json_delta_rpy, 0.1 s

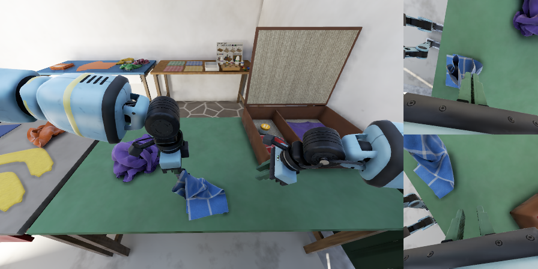R 435 -206 962, 25 35 -90, 93 -36 12, 25. L 421 80 1006, 5 -1 -100, 99 10 5, 2. Base. Head 0 41. Camera 168 0 1378, 75 0 -66, 0 -100 0

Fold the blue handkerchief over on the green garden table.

{"left": {"position": {"x": 0.1, "y": 0.3, "z": 1.1}, "grip": 0.04}}
